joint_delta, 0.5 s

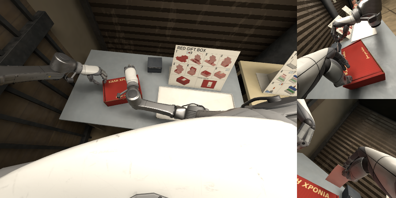R joints 17 12 -59 86 -66 -66 94, 610 -6 201, 73 -7 -68, 68 -6 73, 0, tips 18 44 133, 25 57 135, 6 58 134, -11 54 131. L joints 68 54 -109 78 -25 31 86, 596 193 168, -5 -3 -100, -15 99 -2, 26, tips 15 -30 134, 25 -72 136, 6 -72 135, -11 -72 131. Torso joints 931. Base. Head -14 65. Camera 115 -13 806, 41 -10 -91, -24 -97 0

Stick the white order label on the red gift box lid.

R493447455449460488524500t496506498i499496498m501498499r500500500 L500498499500500498502501t500501500i500500500m500499500r500499500 T501 B500500500
